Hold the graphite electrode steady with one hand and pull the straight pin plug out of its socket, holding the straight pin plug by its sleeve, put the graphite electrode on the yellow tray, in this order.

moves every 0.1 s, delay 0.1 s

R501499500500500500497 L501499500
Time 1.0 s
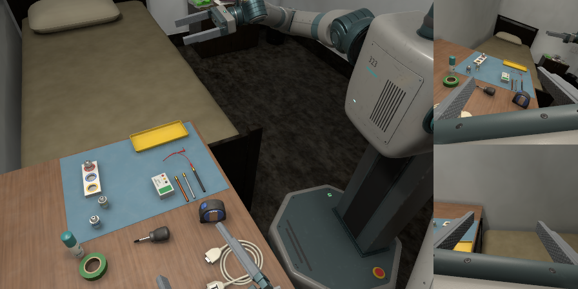C545 R467608490406515471471501596128e579633571 L487627310454520586575456550128e588656278

R501501499499498501500 L501499503499500500500
R502505498499496502492 L501500507498501500491
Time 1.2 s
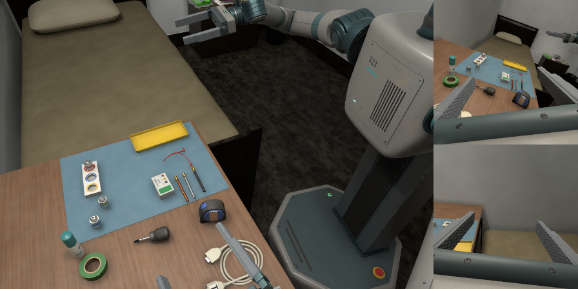C545 R467608490406515471471501596127e579633571 L487627310454520586575456550128e588656278

R502513494497491505500 L501502515496502501500
R503521490496486508493 L500504525494503501492
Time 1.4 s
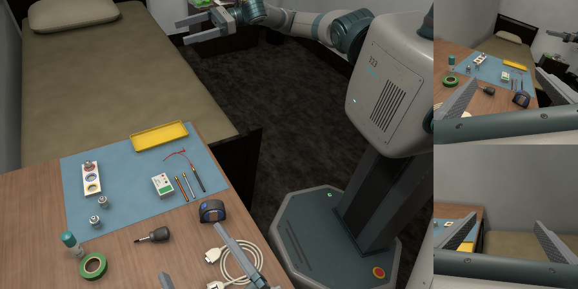C545 R467609490406514469469501595119e580634571 L487627311454521586575457550119e587656278

R503526486495481511500 L499506534492503501500
R504528484495479513493 L499507539491503501493
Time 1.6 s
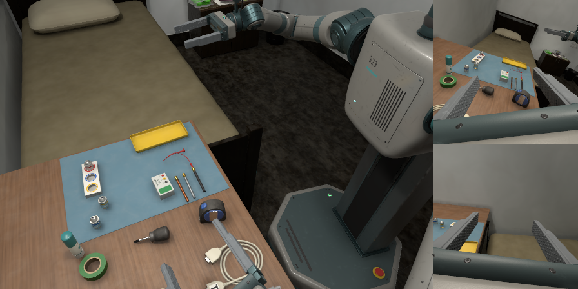C545 R467613488409509460460502592112e584638570 L487628316455524586576459550111e587656278

R506528481496479514500 L500508541491504501500
R506528478497479514494 L500509541491504501493
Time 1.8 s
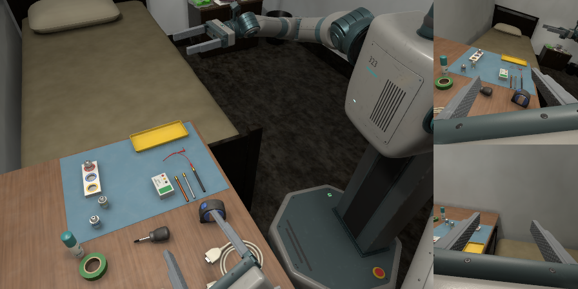C545 R468618485414502449449501586105e589640570 L487629322457528586577462551104e586656279

R507527473499479514500 L499510541491504501500
R508527469501478514493 L499511540491504501492e487504512
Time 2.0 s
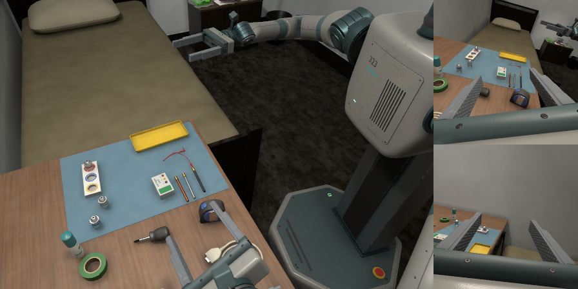C545 R468621483418496442442499582099e591638571 L487631327458531585578464551097e585657280

R510527465503478513500e467478502 L499512540491504501500
R511526461505478513493e462485498 L500513540491504501493
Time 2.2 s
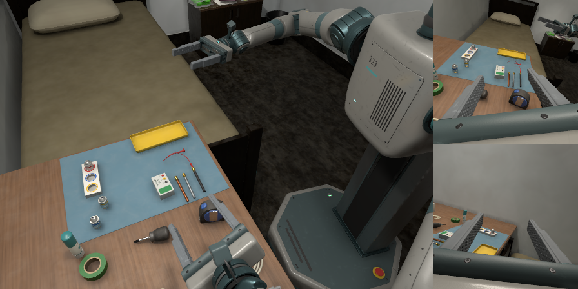C545 R469627477429489431431492572092e588634572 L486633336460536584580468551089e583657282

R511526458507479512500e459493493 L500513539491504501500
R511524457509480511500e459498490 L500513538492504501500
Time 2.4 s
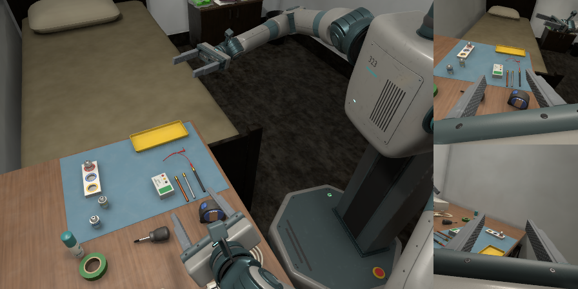C545 R471631470439486422424485563085e583632572 L486635342462541583581471551082e581658284

R511523456511481510493e461502488 L500513537492504501492
R512523454514482509500e462504486 L500514536492503501500
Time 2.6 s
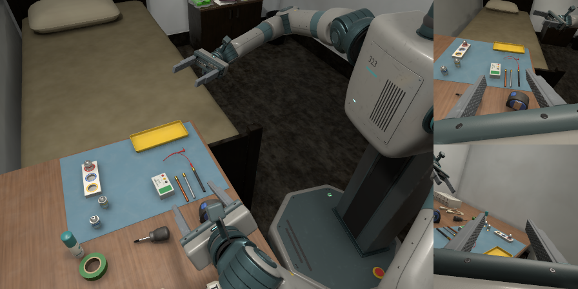C545 R472635465446485417420479556085e576631570 L486637347463543582582474551082e579658286

R512523451516482508493e460504484 L500514536491503502493
R511522449518483506500e459502483 L500516536491504502500
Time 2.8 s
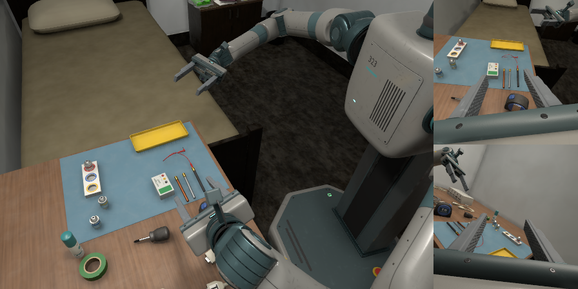C545 R474639456458490410415469543071e570632568 L485640355465548580583477550067e576659288

R510521448519484505493e457500481 L500517537491504501492
R510521449520485503500e456496480 L500518537491504501500
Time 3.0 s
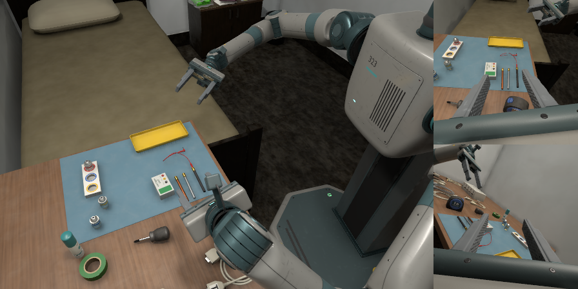C545 R475643448467497406413463531064e564633566 L485643361466552579585481550059e574659290

R509520451521486501494e455494478 L500519537491504501493
R508520454522487499500e454493476 L500520536491504501500
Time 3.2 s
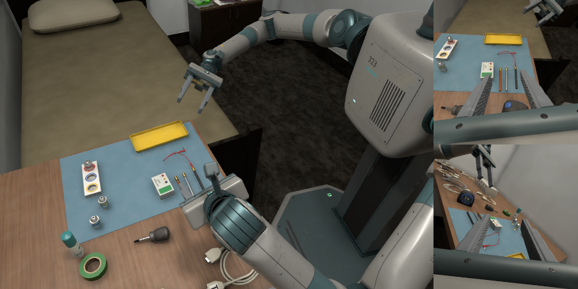C545 R477647439476507403411458520058e557633563 L485646367467556576586483549052e572659293

R507519456523487498493e452491473 L500521535491504501493
R506520459523488496500 L500522534491504501500
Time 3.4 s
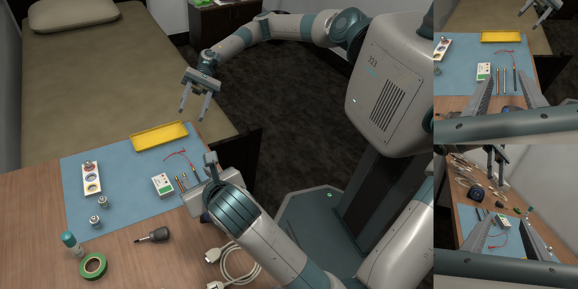C545 R478651432483518403410457508051e550632559 L485649373469559574587486548045e569660295

R505520462523489495493 L500523534491504501500
R504520466523490493500 L500525533491503501500
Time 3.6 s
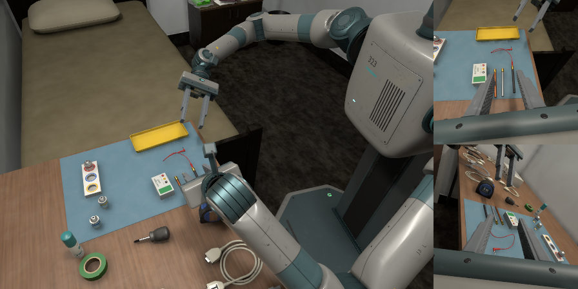C545 R479654425490531405409459496044e543631555 L485653378470563572588489546045e567660298

R503520469523490492500 L501527531491503502500
R502520472523490491500 L501528529491503502500
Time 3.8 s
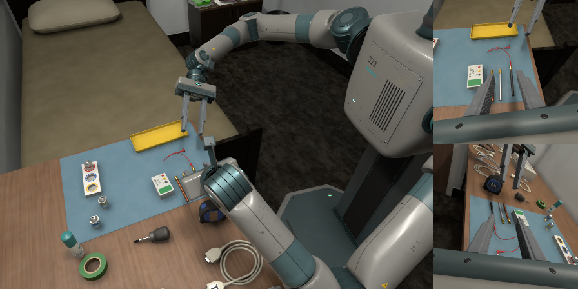C545 R479658420497542409408464486044e535629550 L484657384471566569589492545045e565660301

R503521473523491490500 L501529526491504502500
R502521476522491489500 L500528522491504501500
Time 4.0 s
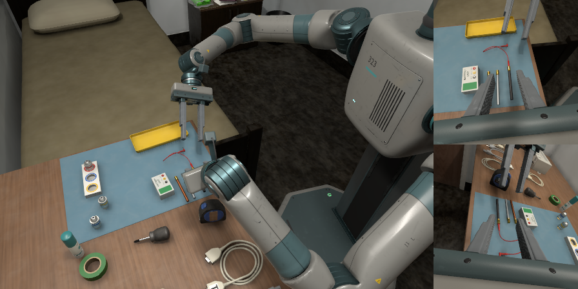C545 R480661415505553415407471476044e528627543 L484662389472570566590495544045e563661304

R502520479521492488500 L500524517492504501500
R501518482519493488500 L501517511494503501500
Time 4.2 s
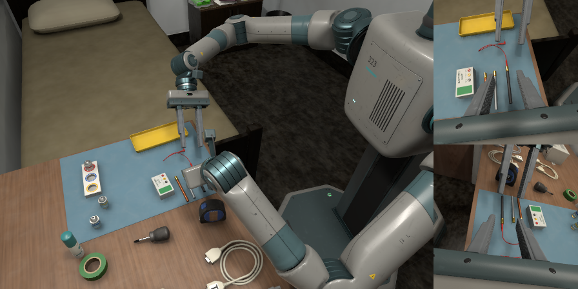C545 R480665411513562423407481469044e521626535 L484667392473573563591498542045e562662307

R501516486516494489500 L501511507496502501500
R501512490512496492500
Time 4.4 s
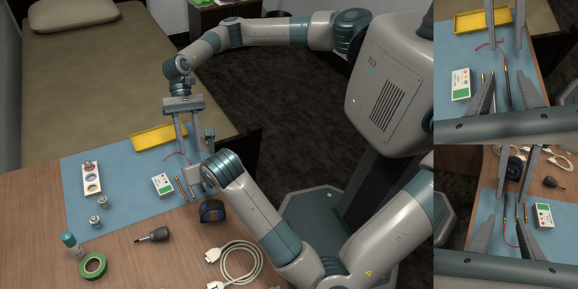C545 R480668408521569430407491464044e515625528 L484670394474575561592500540045e561662309

R501507494507497495500 L501502501499500500500
hold
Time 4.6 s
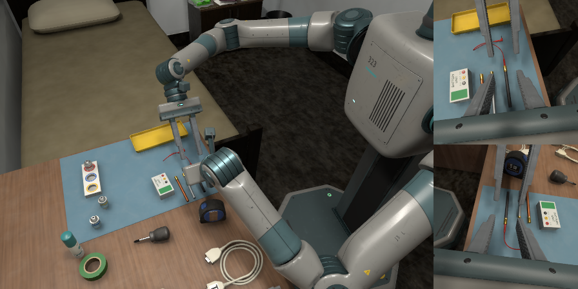C545 R480670407525572435408497461044e511624521 L484671395474575561592500540045e561662309

hold
R501499499501500500500
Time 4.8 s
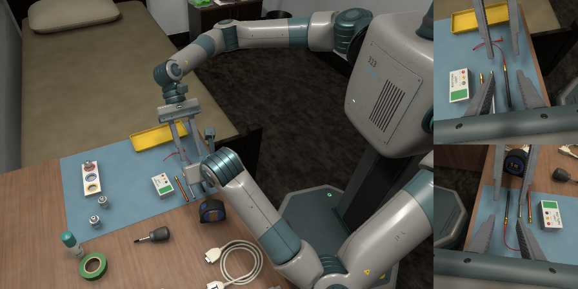C545 R480671406527573437408500460044e510624519 L484671395474575560592500540045e560662309

hold
hold
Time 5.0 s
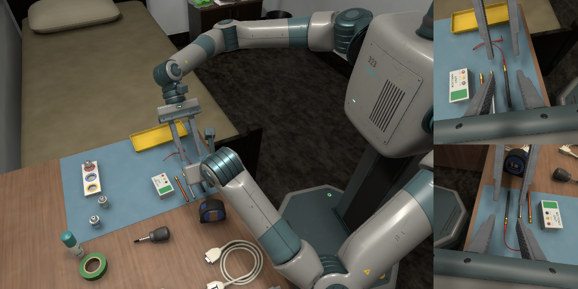C545 R480671406527573437408500460044e509624519 L484671395474575560592500540045e560662309

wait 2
L502498500
R502499499
L502498499
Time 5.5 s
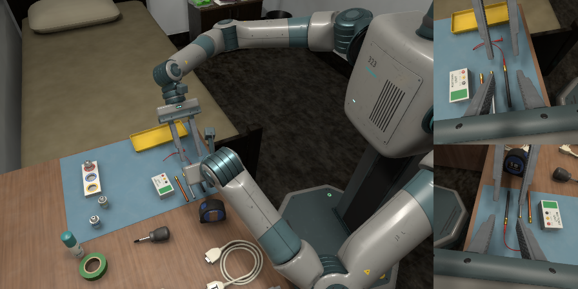C545 R480671406527573438408500460044e509623519 L484671395474575560592500540045e560662309

hold
hold
hold
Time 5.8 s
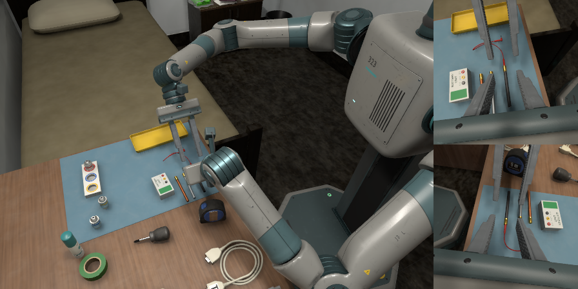C545 R480671406527573438408500460044e509623519 L484671395474575560592500540045e561662309

R501504500500500500490 L501504500500500500489
R501509500500499500481 L501509500500499500479
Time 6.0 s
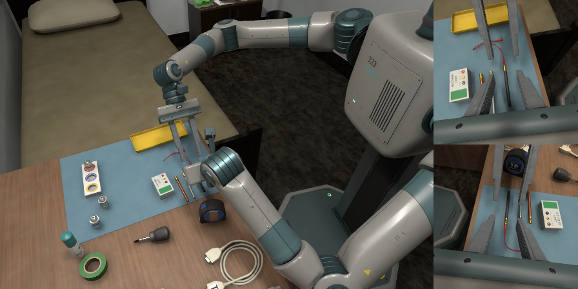C545 R480671406527573438408500460044e509623519 L484671395474575560592500540045e561662309

R500514499 L501514499
R500516499 L501516499
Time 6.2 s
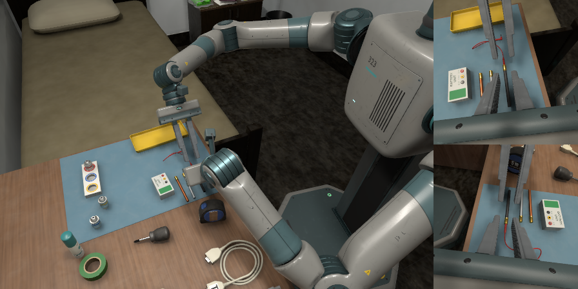C545 R480672406527573438408500460025e509624519 L484672395474575560592500540024e561663309

R500514499 L501515499e506509504
R501512499 L501512500
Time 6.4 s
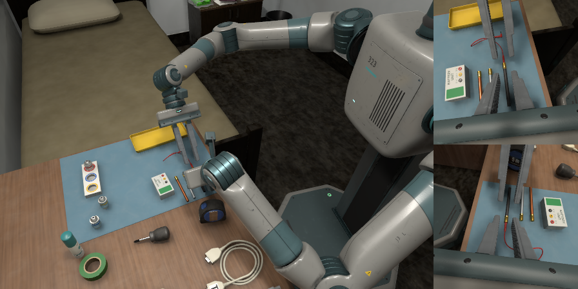C545 R479675406528573438409500459025e509625518 L484675395473576560591500540024e562664309

R501508499 L501508500
R501505499 L500504500
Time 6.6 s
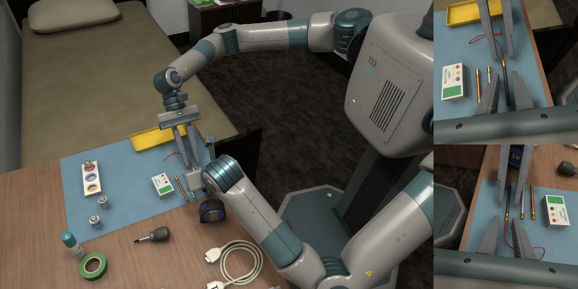C545 R479677406528573438409500459025e510627518 L484677395474576560591500540024e563665310

L501502499
hold
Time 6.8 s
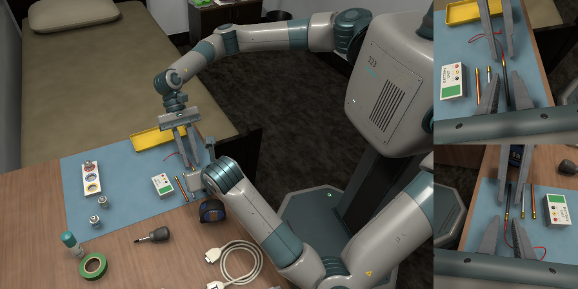C545 R479678406528573438409500459025e510627518 L484678395473575560591500541024e564666310

hold
R501499500 L501499500500500500476
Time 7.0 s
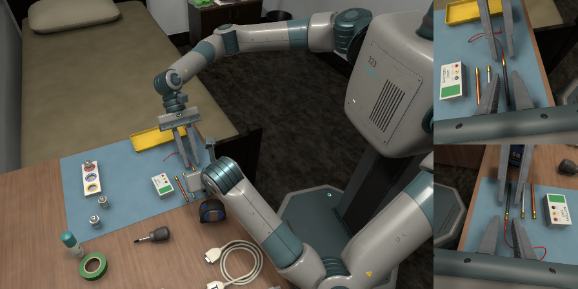C545 R479679406528573438409500459025e510627517 L484679395473575560591500541024e564666310

hold
hold
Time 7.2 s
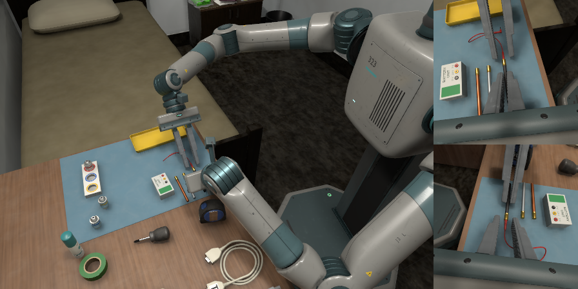C545 R479679406528573438409500459025e510627517 L484679395473575560591500541007e564666310

hold
R501499500500500500475
hold
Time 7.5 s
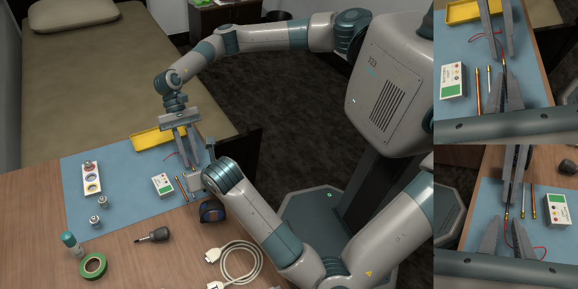C545 R479679406528573438409500459025e510627518 L484679395473576560591500541007e564666310

hold
hold
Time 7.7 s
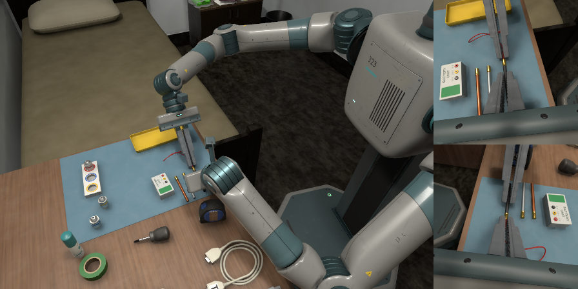C545 R479679406528573438409500459004e510627518 L484679395473576560591500541007e564666310

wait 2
R500499501
R499499503
R498499506
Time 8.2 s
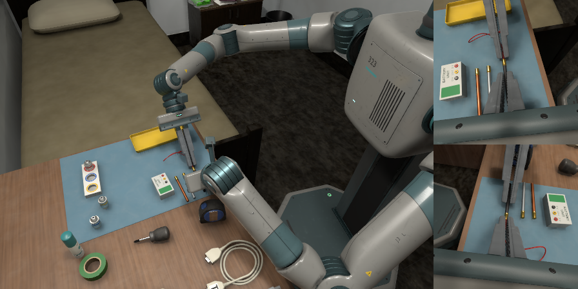C545 R479679406528573438409500459004e510627518 L484679395473576560591500540007e564666310

R497499509
R495499512
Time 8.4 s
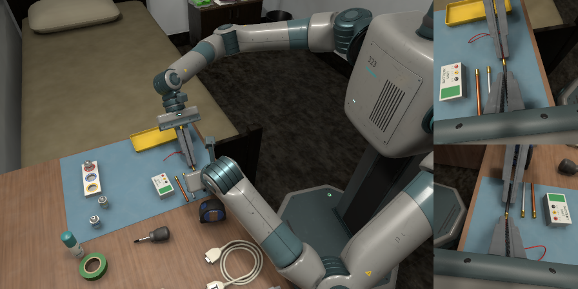C545 R479679407528573437409500459004e510627518 L484679395473575560591500540007e564666310

R495499513
R495499511
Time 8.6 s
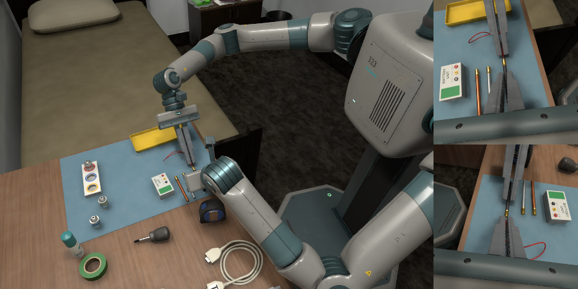C545 R479679408528573438409500459004e510627519 L484679395473575560591500540007e564666310

R497499508
hold
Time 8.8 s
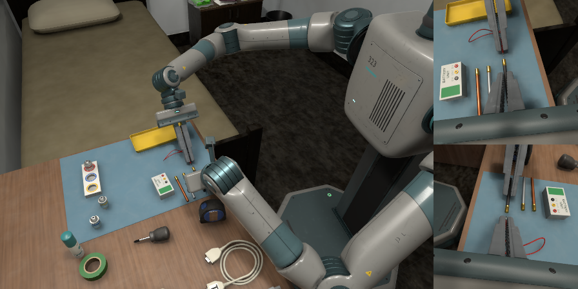C545 R477679411528573438409500459004e511627520 L484679395473576560591500541007e564666310

hold
hold
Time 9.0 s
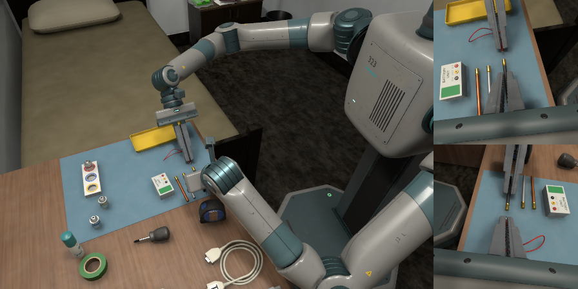C545 R477679412528573438409500459004e511627520 L484679395473576560591500541007e564666310

hold
R501499500500500500518
hold
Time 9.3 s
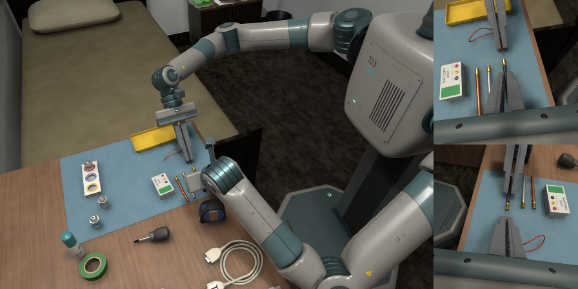C545 R477679412528573438409500459004e511627520 L484679395473576560591500541007e564666310

hold
hold
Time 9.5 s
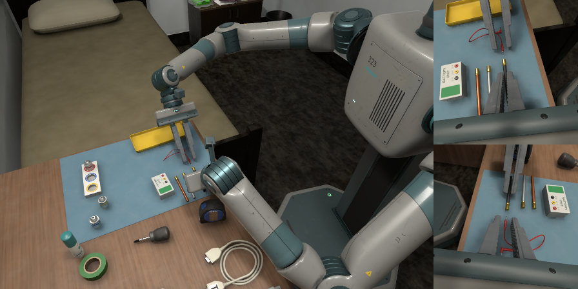C545 R477679412528573438409500459022e511627520 L484679395473576560591500541007e564666310

R501495500 L501496500
R502488500 L500492501
R501475505 L498483504500498500500
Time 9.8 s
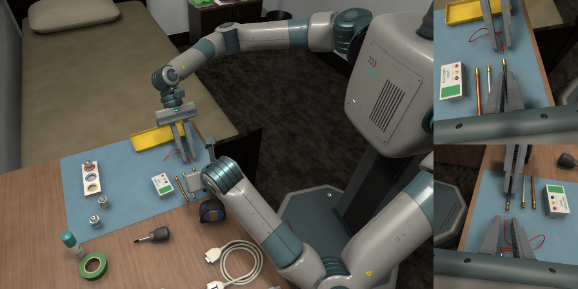C545 R477678412528573438409500459022e511627520 L484678395473576560591500541007e564666310

R499460512e499479509 L495472508500495500500
R495451523e501472515 L490465515500490501500
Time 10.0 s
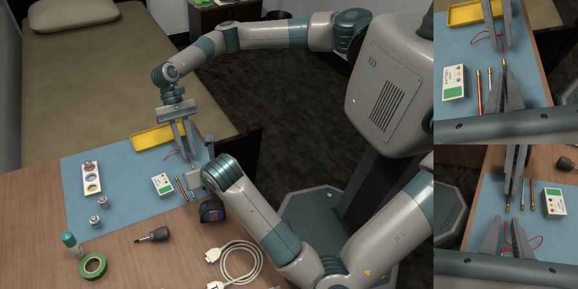C545 R477674413528573438409500459022e511626521 L484676395473576560591500541007e563665310

R491449535e504472519 L486464521500484501500
R486455546 L481467528500479501500
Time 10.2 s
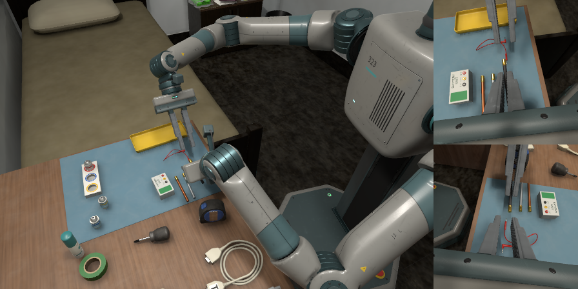C545 R476668415528573438409500460022e511621523 L483672397471576559589500545007e560663312

R482463555 L478472532500476500500
R480473560 L476478535500475500500
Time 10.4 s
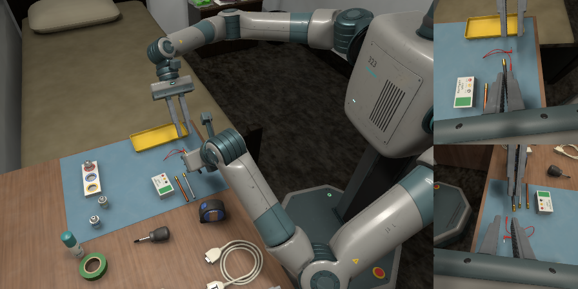C545 R473659424528573438409500460022e512617527 L479665402463576554582500557007e556661316

R478481562 L475483537500475501500
R478488563 L474488537500475501500e479495553
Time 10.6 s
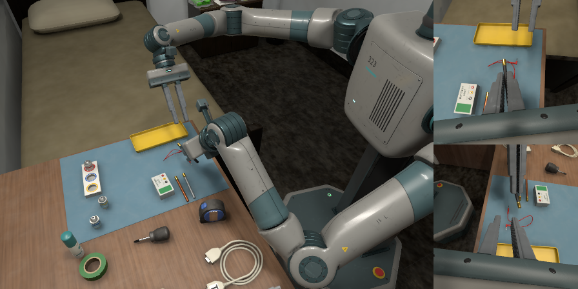C545 R470655434528573437409500460022e514614531 L475662408456576548574500568007e552660323

R477492564 L474491538500474501500
R477496565 L474496538500475501500e482490554
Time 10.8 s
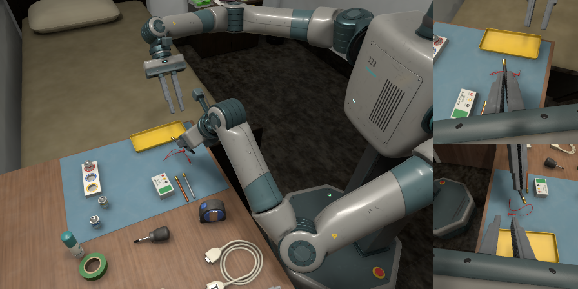C545 R466653444528573437409500460022e516613534 L470660415450576541563500577007e548659330

R476499565 L474500539500475501500e479480545
R476500565 L474504538500475501500e478472539
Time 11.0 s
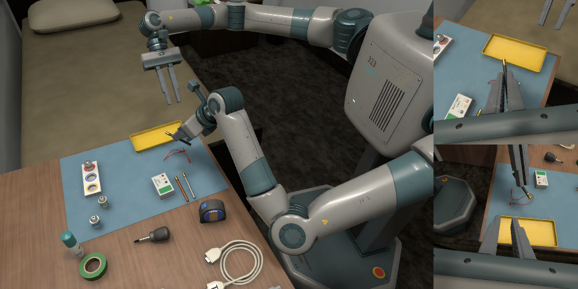C545 R462653455528573437409500459022e518612537 L466660421444576534552500586007e545658340

R477501564 L475507538500475501500e477466537
R479501561 L475511536500475501500e478464540
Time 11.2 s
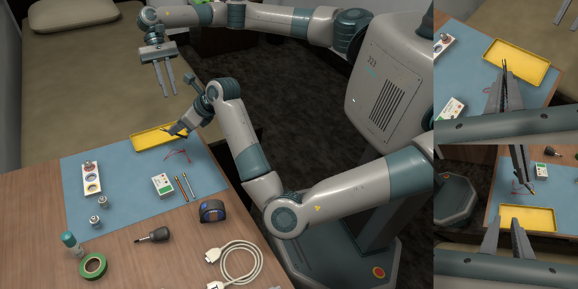C545 R458653466528573437409500459022e519611538 L461660427440576525539500592007e541653346

R481501555 L476515535500475501500e481464544
R485501544 L478518532501475501500e485466546
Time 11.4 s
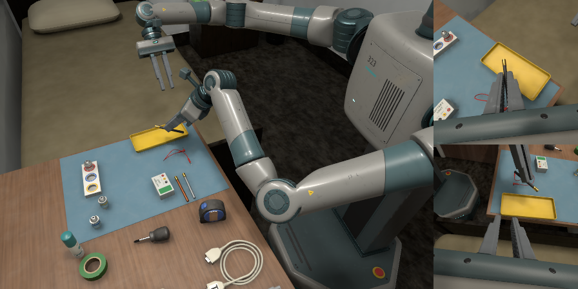C545 R454653476528572437409500459022e519610538 L457662434437576516526501597007e538648353

R490500531 L481519526501476501500e489469548
R495500519 L486517519501479500500e493474542
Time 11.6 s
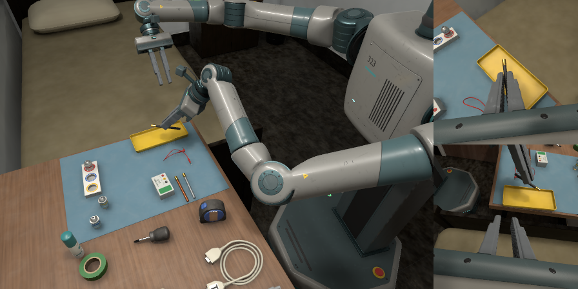C545 R451653484528572437409500460022e518610537 L453666439435575507512500599007e535642360

L492514512500484500500e496481533
L496509506500490500500e498488522
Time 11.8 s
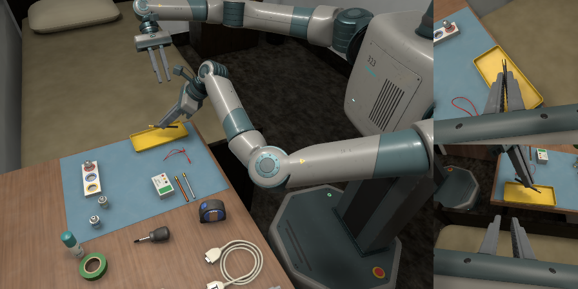C545 R450654487528573437409500459022e517609536 L451669443434575500500500600007e534637367

hold
hold
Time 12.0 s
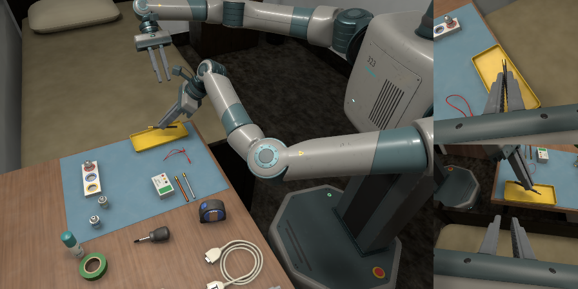C545 R450654487528573437409500459022e517609536 L450670443434575496495500600007e533635371

hold
hold
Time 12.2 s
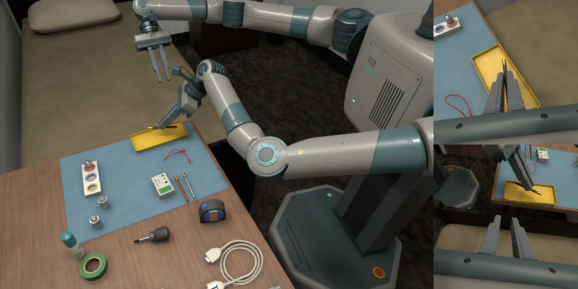C545 R450654487528573438409500459022e517609536 L450671444434575496493500600007e533635372

L501504500
L500508500500499500500e500498503
L500513500e499496502
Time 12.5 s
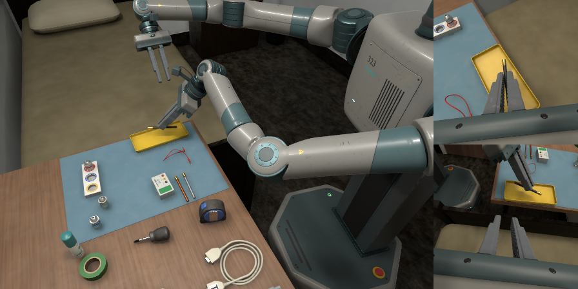C545 R450654487528573438409500459022e517609536 L450671444434575496493500600007e533635372

L500513500e498495502
L500513500e499496501
